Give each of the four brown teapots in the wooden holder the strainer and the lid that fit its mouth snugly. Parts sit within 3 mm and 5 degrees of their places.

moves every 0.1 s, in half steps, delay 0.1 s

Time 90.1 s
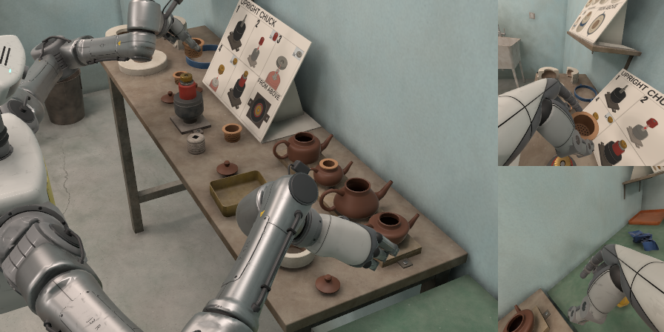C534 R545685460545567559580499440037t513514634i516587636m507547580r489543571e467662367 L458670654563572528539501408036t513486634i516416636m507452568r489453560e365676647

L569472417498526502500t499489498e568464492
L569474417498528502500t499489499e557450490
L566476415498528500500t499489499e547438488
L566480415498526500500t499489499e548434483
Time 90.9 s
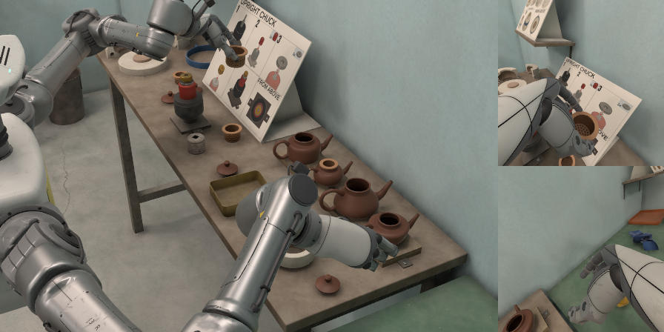C534 R545685460545567559580499440037t513514634i516587636m507547580r489543571e467662367 L487662616566575503503501400036t513486634i516416636m507452568r489453560e391657641

L568500415500526500500t499488499
L568506415500526502500t499488499e571502465
L569510417498526500500t499488499
L569514417498526500500t499488499
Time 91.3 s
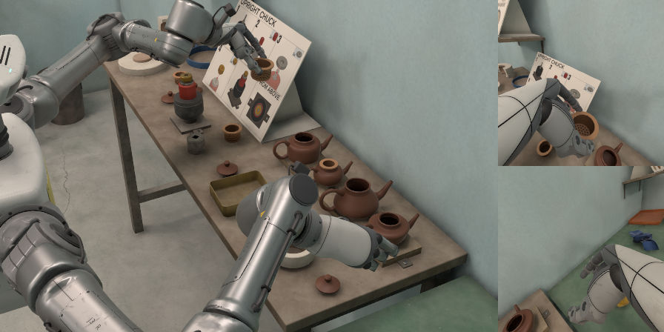C534 R545685460545567559580499440037t513514634i516587636m507547580r489543571e466662367 L503662597563577490484501401036t513486634i516416636m507452568r489453560e408657634

L569520419498526500500t499488499
L567524419498526500500t499488499e558512459
L567528421500526500500t499489499
L565532422500526500500t499489499
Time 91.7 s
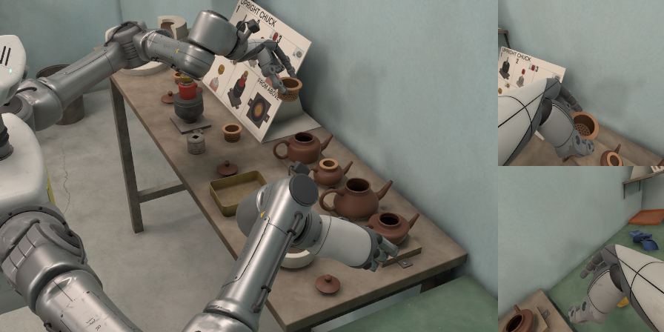C534 R545685459545567559580499440037t513514634i516587636m507547580r489543571e466662367 L517666581559578479467500405036t513486634i516416636m507452568r489453560e421660625

L566538423498526500500t499488499
L564544424498526500500t499488499
L562548426498524500500t499488499
L563550428498524500500t498488498
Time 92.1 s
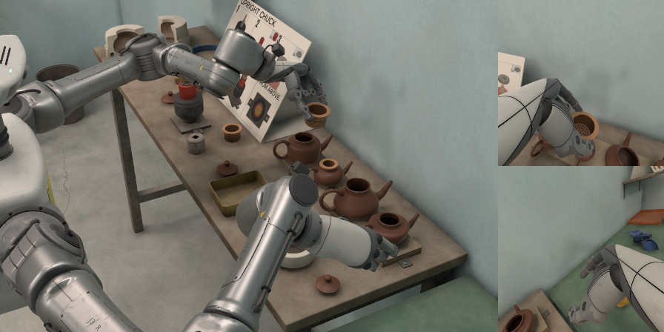C534 R545685459545567559580500440037t513514634i516587636m507547580r489543571e466662367 L531674563552579468450499414036t513486634i516416636m507452568r489453560e433665615

L561556430500526500500t498488498
L557558433500524500500t498489498
L549554443498520498500t498489499i501512499
L538548453498514498500t498489499
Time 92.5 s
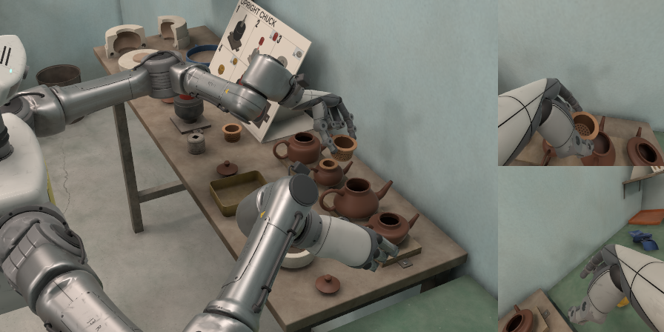C534 R545685459545567559580500440037t513514634i516587636m507547580r489543571e466662367 L546687545543580458433497426036t513486634i516416636m507452568r489453560e442672604

L525536469t498488499
L515520481500502498500t498488499
L505508491t498488499
L500502498t498488499
